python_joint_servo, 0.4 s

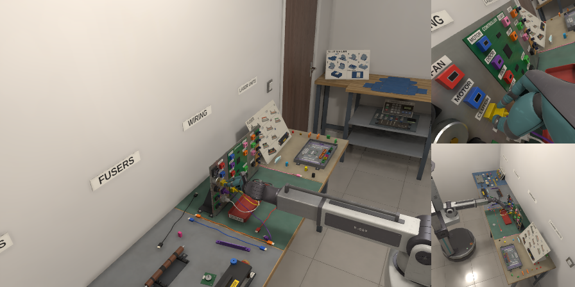R joints 11 89 150 -53 -35 142, 850 -240 1019, 93 -2 -36, -7 -99 -13, 0, tips 15 34 123, 18 58 122, 7 33 70, -8 29 64, -17 31 57. Torso joints 601. Base. Camera 373 1015 1964, 34 -81 -47, -93 -35 -6
arm.servo_j([0.198, 1.552, 0.150, -0.924, -0.618, 2.481])
arm.gripper.move(0.000)
arm.move_thumb(0.015, 0.034, 0.123)
arm.move_index(0.018, 0.058, 0.122)
arm.move_middle(0.007, 0.033, 0.070)
arm.move_ring(-0.008, 0.029, 0.064)
arm.move_little(-0.017, 0.031, 0.057)
torso.move(0.601)
base.move(0.000, 0.000, 0.000)

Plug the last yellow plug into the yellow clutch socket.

arm.servo_j([0.186, 1.564, 0.160, -0.905, -0.679, 2.478])
arm.move_thumb(0.017, 0.059, 0.112)
arm.move_index(0.020, 0.036, 0.113)
arm.move_ring(-0.008, 0.030, 0.063)
arm.move_little(-0.017, 0.031, 0.058)
